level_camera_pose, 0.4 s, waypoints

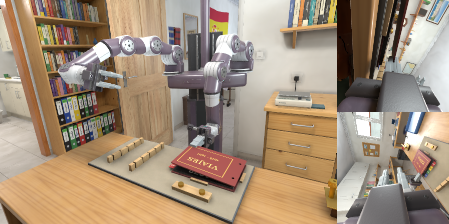R -184 81 678, 90 14 -41, -25 94 -24, 26. L 81 366 720, -54 0 -84, 8 -100 -5, 3. Base. Camera 415, -2 29 96, 100 6 0
R454520419590514459475594476026 L520592430446500416508400495003 B500500500

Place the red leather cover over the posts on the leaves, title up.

R454520420590514459475594475026 L520593429446500416508400495000
